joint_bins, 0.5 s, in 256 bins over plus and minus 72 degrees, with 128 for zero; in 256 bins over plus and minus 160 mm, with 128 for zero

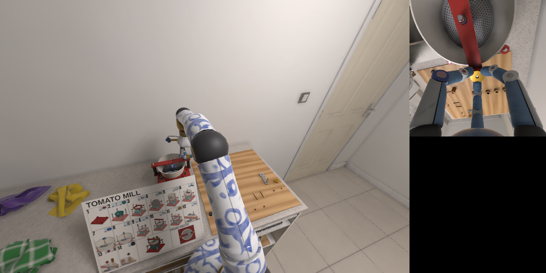R joints -10 35 -8 71 5 74 45, 601 52 1089, 0 1 -100, 73 -68 -1, 19, tips 0 -17 144, 14 7 145, -18 9 145. Torso joints 579. Base. Camera 25 126 1621, 78 -24 -57, -30 -96 0

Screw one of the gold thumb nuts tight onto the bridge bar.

127 128 128 128 127 128 127 19 127 107 141 158 133 149 104 151 151 128 128 128 128
